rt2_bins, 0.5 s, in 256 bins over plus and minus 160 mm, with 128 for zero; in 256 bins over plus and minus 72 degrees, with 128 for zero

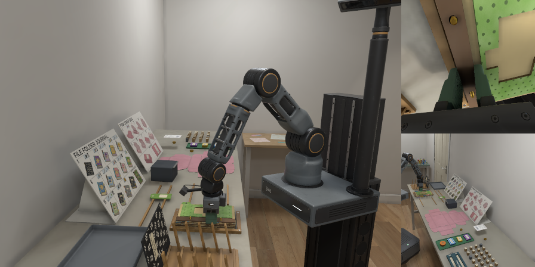R 454 3 43, -6 -12 -99, -45 -88 14, 21. Base. Camera 888 920 581, -38 -90 -22, -92 39 1

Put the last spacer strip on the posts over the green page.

0 128 128 128 128 128 128 158 128 128 128
